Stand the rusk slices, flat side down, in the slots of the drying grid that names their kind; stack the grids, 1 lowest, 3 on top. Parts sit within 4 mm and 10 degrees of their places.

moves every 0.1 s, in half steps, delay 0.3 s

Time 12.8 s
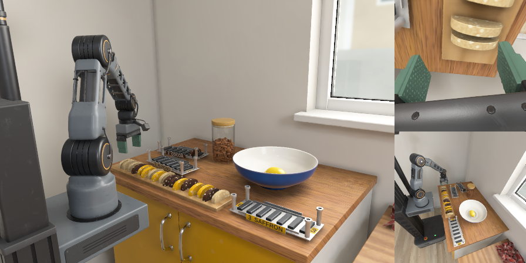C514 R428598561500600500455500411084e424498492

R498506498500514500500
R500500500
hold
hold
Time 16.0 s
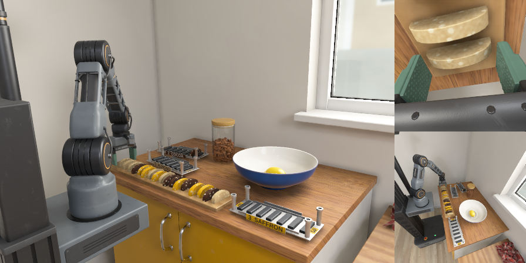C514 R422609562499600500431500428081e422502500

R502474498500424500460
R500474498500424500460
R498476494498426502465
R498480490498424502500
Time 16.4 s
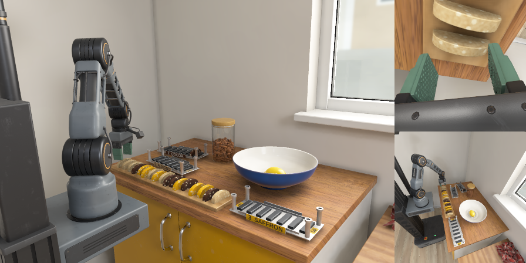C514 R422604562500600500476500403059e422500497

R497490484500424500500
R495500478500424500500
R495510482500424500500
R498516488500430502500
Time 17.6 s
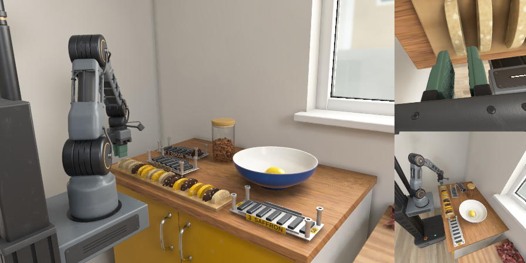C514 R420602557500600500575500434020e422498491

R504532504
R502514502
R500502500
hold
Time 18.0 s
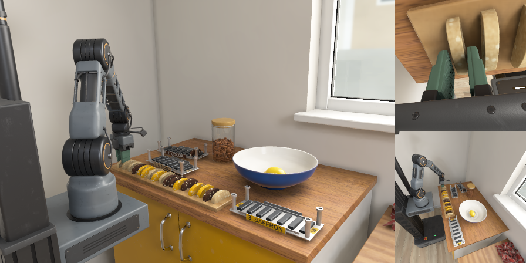C514 R422610559500600499575500433020e422500498

hold
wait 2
R500476500
R508454498
R540446493500502500500
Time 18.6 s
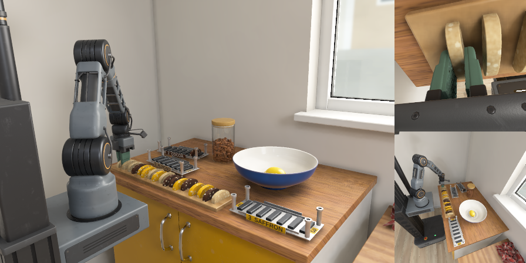C514 R422611559500600500575500433013e422501499

R574456487500504500500
R597472483500504500500
R607486478500504500500
R611496478500504498500
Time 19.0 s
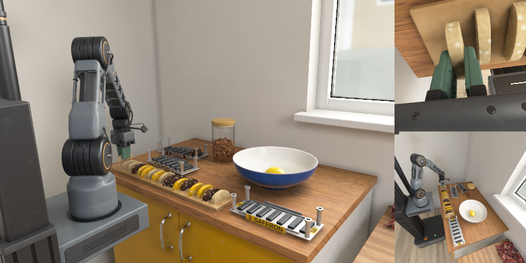C514 R425603558500600500574500433013e423499494

R611500480500504498500
R609502480500504500500
R611502480500506500500
R611504480500506498500
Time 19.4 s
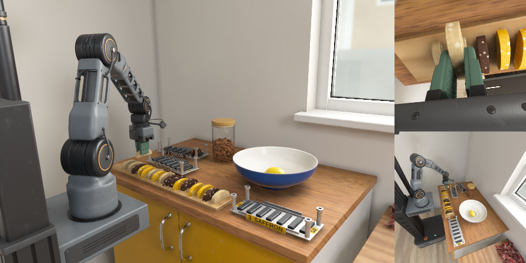C514 R447599555500600500572500431013e429497490

R607510480500504498500
R588520485500504498500
R566530490500504498500
R534536495
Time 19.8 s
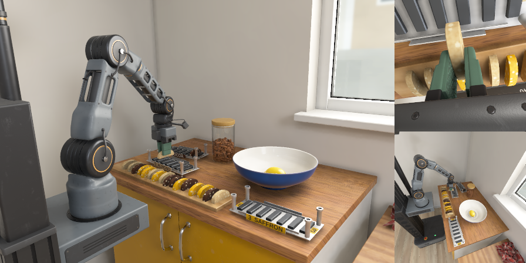C514 R470599550499600500570501428013e437499490

R512538498
R500526500
hold
R500500500
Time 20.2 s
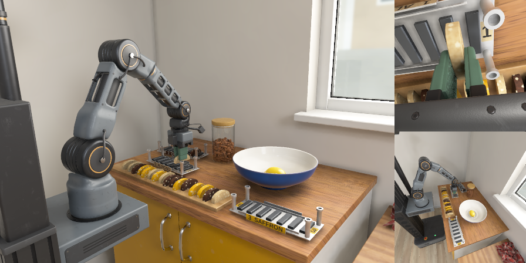C514 R484605548500600500568500427013e444502494

hold
hold
R504502500
R508506500500500502500
R508514500
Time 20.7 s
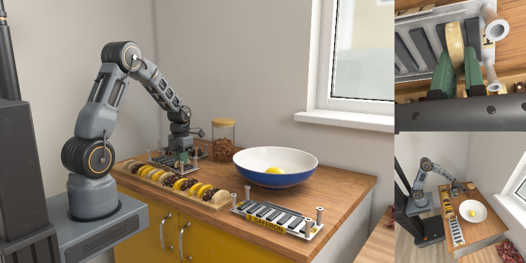C514 R484608548501600500568500427013e445503495

R502518500
R500516500
R500510500500500500506
hold
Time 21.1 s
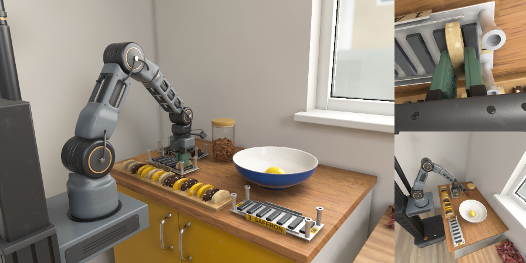C514 R485610548500600500568500427013e447504496

hold
hold
hold
hold
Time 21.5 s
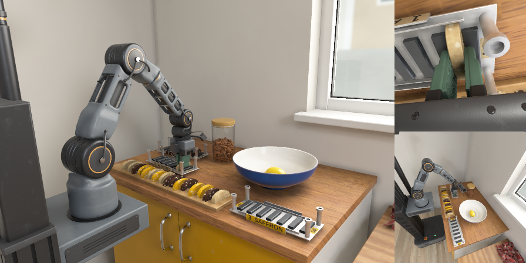C514 R485612548500600500568500427015e448505497

R498476500
R494452500
R468440501
R440446502500498500500
R418464505
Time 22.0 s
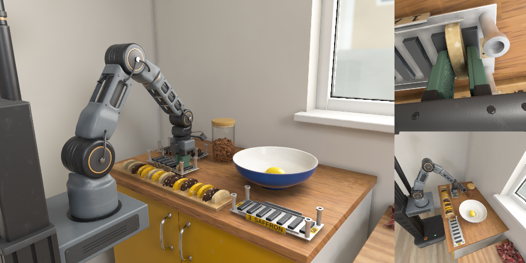C514 R485611548500600500568500427019e447504496

R408480505500498500500
R404494507500496500500
R402498507
R402500505498498500500
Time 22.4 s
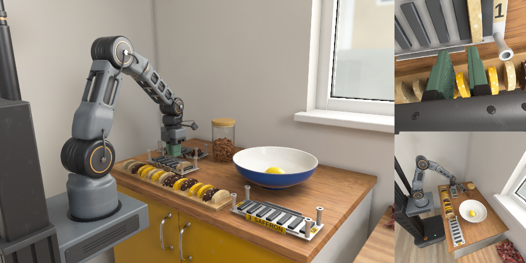C514 R474600548500600501569500427019e439499490

R402500505500498500500
R402502507500496500500
R404504507
R412508505
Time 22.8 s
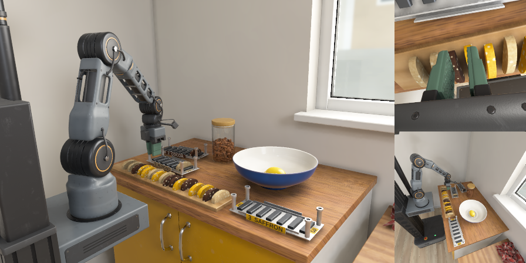C514 R454599550501600500570500429019e431497487

R426510505500496502500
R448514504
R468514503
R486510500500498500500
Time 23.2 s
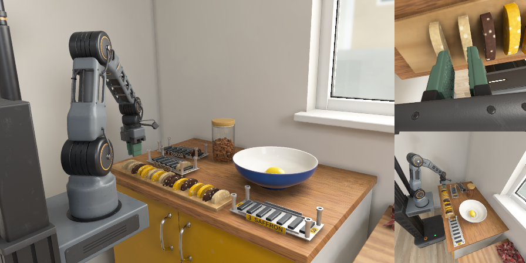C514 R434599551501600500571499430019e425496486

hold
R500500500
hold
hold
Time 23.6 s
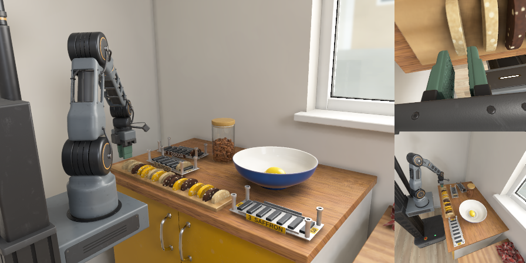C514 R427602552501600500573500431019e423496487

hold
R506510504
R510522510500502502500
R512538512
R510544510500500500493
R506532506
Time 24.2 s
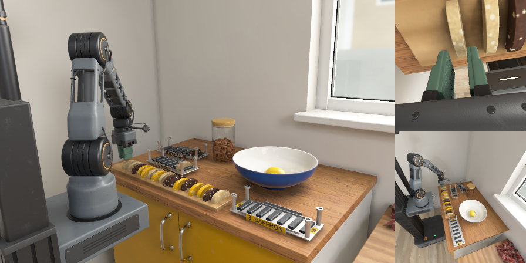C514 R427603552501600500573500432019e424497488

R502514502
hold
hold
R500500500500500500497
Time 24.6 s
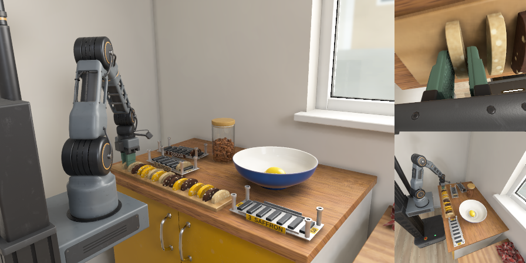C514 R429610554500600500573500431019e425499495

hold
hold
R500500500500500500496
R500500500500500500508
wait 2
R500476500
R506454500
R538446501500502500500
R574456499
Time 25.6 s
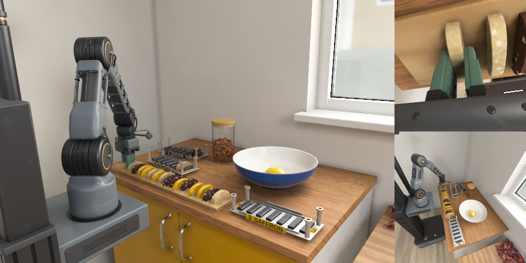C514 R429611554500600500573500431013e425499495

R600472501498504502500
R608486500500504500500
R612498500500504498500
R612502498500504498500
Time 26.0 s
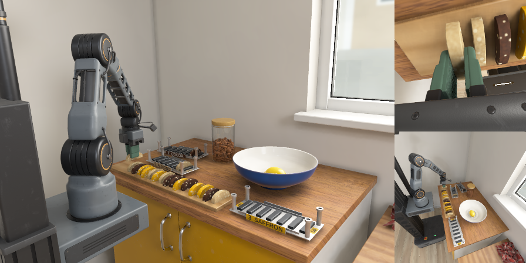C514 R436601554500600500572500431013e426497489

R612506498
R608510500500504500500
R588520501
R564530500500504498500
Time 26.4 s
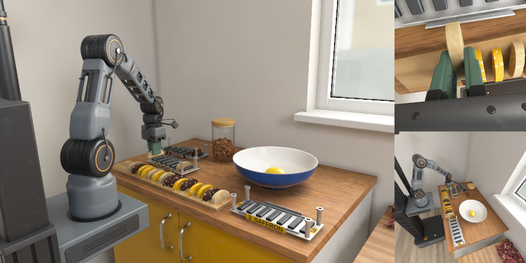C514 R459599554499600500570500428013e434498491

R534540499500502498500
R512542500
R500530500
hold
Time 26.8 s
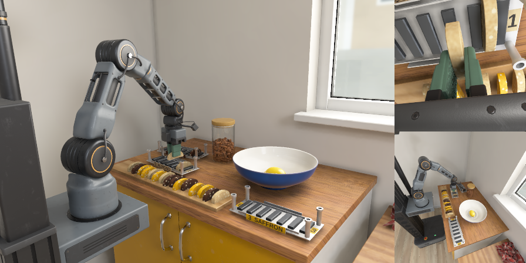C514 R478603553499600500568500427013e442502496

hold
hold
R500508502
R502514502502500500500
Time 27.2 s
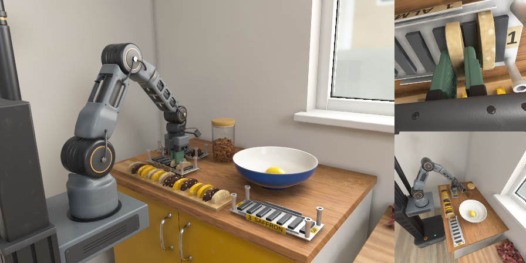C514 R479609553500600500568500427013e445505499

R502514502
R500510500500500500510
R498504500500500500506
R500500500
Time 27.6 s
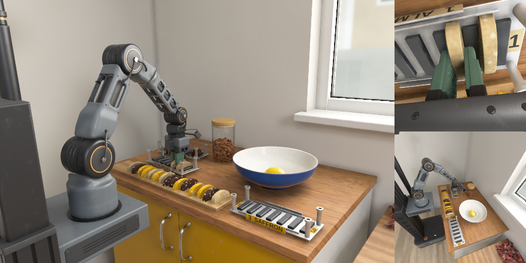C514 R479611554500600501568501427013e445505499

hold
hold
hold
hold
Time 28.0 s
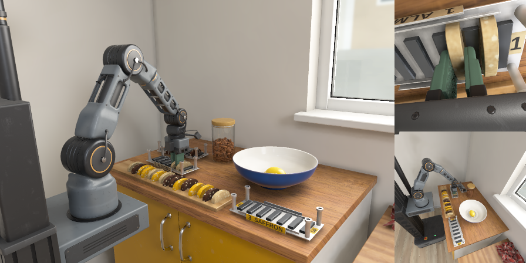C514 R479612554500600501568501427017e445505500

hold
R500476500
R494452498
R470442493500498500500
R444450488
R423466487498496500500
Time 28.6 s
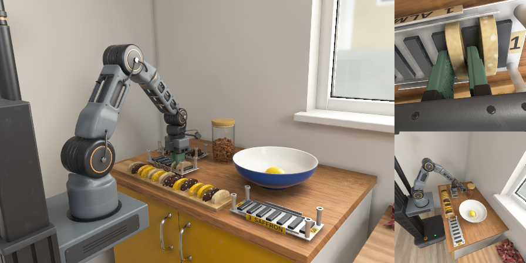C514 R479610554500600501568501427019e445505499

R413482483
R409492481500498500500
R409496481500498500500
R409500481500496500500
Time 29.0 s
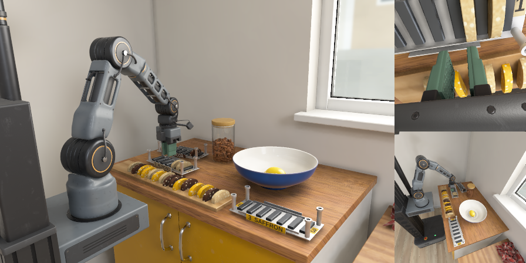C514 R469600552500600500569500428019e437499491

R411504483
R417508485500498502500
R427510485498496502500
R450512490
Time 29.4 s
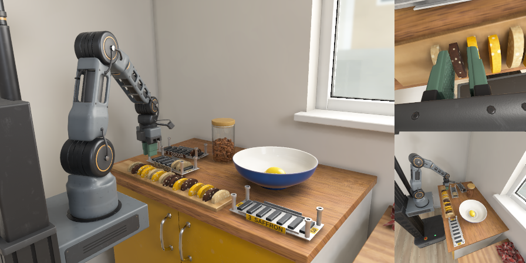C514 R450599548501600500571500429019e429496485

R470512495500498500500
R486510496
hold
hold
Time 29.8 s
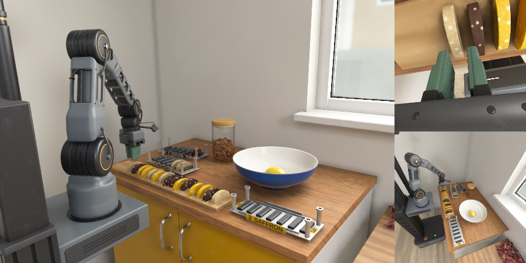C514 R436601545500600500572500431019e425495482

hold
R506510506
R510522510500498502500
R512536512
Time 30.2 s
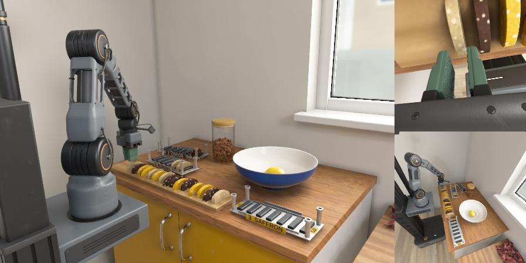C514 R434602544500600500572500431019e425495482

R510542512500500500493
R506532506
R502516502
hold
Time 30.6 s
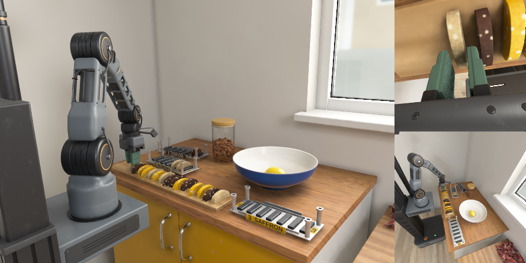C514 R436607546499600500573500432019e426496487

hold
hold
R500500500500500500497
hold
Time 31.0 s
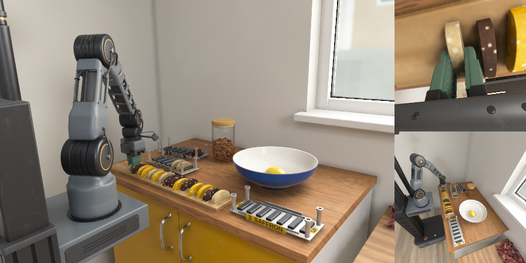C514 R436611547500600500573500431014e427498491

R500500500500500500496
R500500500500500500508
hold
R500496500
R500476500
R506454502
R538446513500502500500
R573454525
R599472535500504500500
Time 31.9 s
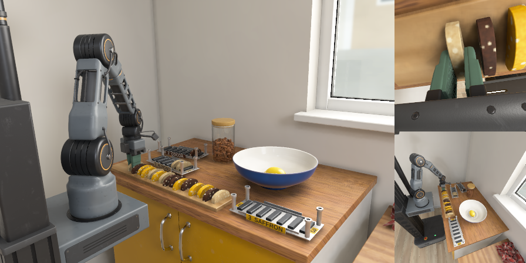C514 R436609547500600500573500431013e427497489

R607490536500504500500
R609502536500504500500
R605510534500504498500
R585522527500506498500
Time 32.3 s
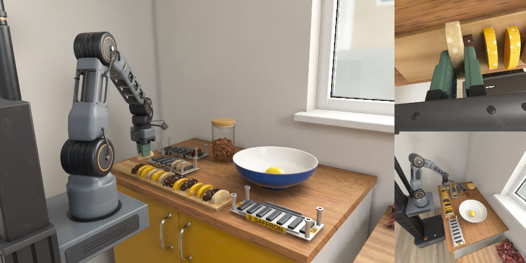C514 R449599551499600500571500430013e430497488

R561532520
R532542513
R512542504
R500528500
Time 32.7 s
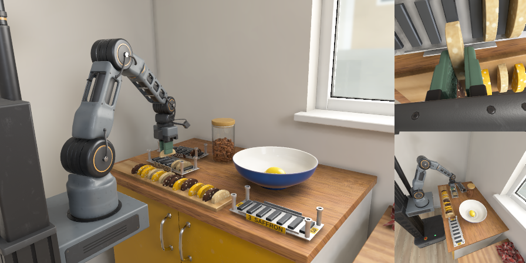C514 R470601558499600500569500428013e439502496

hold
R498502500
hold
hold
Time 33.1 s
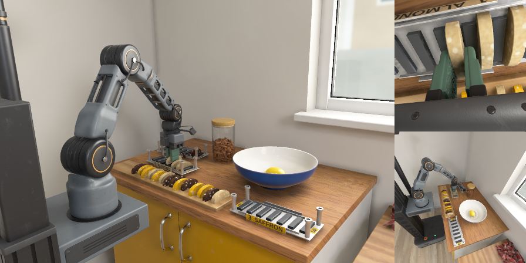C514 R474609559500600500568500427013e443506501

R500508500500502500500
R500516500502502500500
R500518500
R500510500500500500510
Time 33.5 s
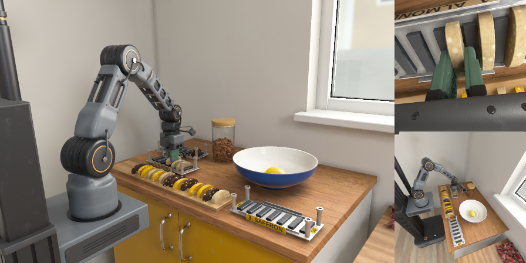C514 R474609559500600500569500427013e443506501

R500504500500500500506
hold
hold
hold
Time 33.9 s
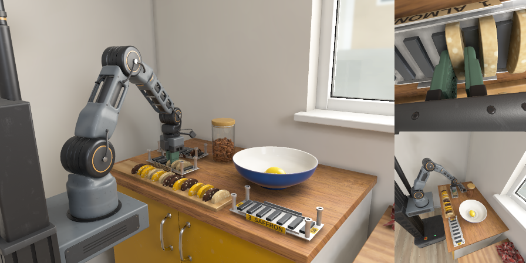C514 R474612559500600500568500427013e443506503

hold
hold
hold
hold
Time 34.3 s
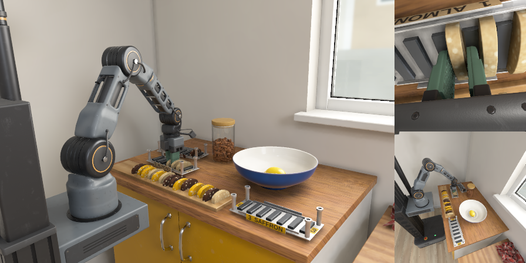C514 R474612559500600501568501427019e443506503

hold
R500476498
R494452496
R471438483500498500500
R445444466500496500500
R422462453500496500500
R412480447498494500500
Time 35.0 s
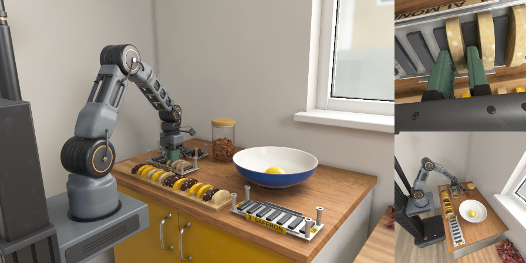C514 R473607559500600501568501427019e442505500

R410496447498494500500
R412502447498494500500
R420506451500494500500
R435508460500494502500
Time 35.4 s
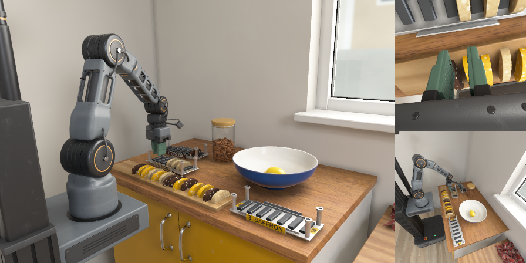C514 R459599551500600501570500429019e433497488

R455514474
R473514483498496502500
R488510492498496500500
hold
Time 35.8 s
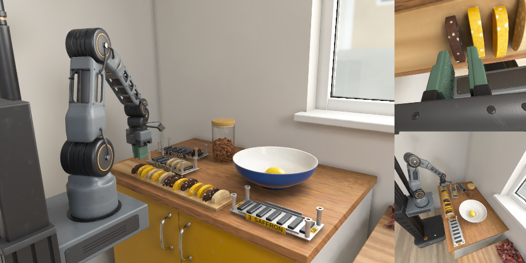C514 R443600541501600501573500432019e426494478

hold
hold
R504512504
R508524510
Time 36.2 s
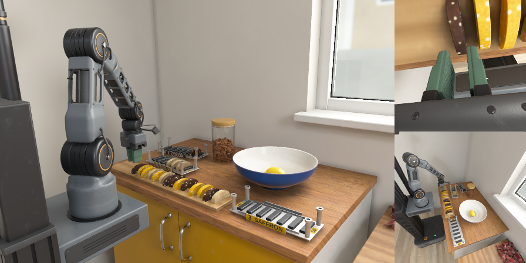C514 R439602539500600500575500433019e425494478

R510538512500498502500
R510544510500498500493
R506532506500500500500
R502514504
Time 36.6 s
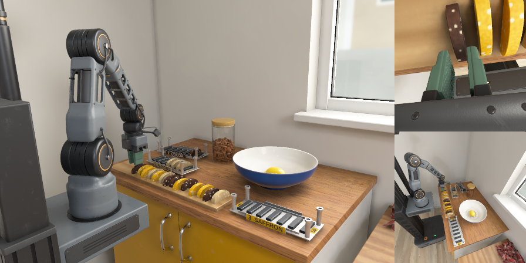C514 R440605540500600500575500434019e426495481

R500502500
R500500498502500500497
hold
hold
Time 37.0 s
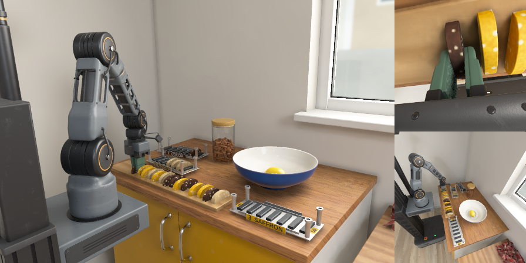C514 R441611541500600500575500434014e428497487

R500502500500500500496
R500502502500500500508
hold
hold
R500476500
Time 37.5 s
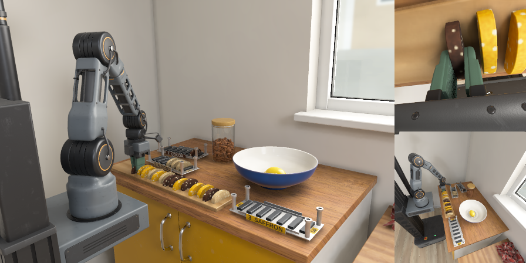C514 R441611541499600500575500434013e428496487

R504454506
R525446527500498500500
R550456554
R567472576498498500500
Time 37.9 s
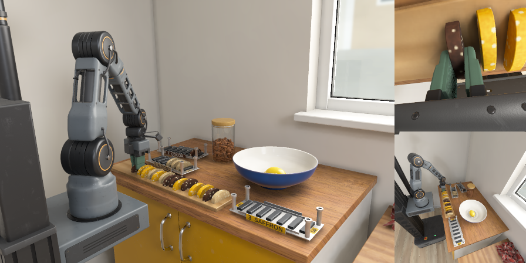C514 R441608541500600500575500434013e428496486

R573486580500496498500
R573496582
R575500581
R575500581500496500500
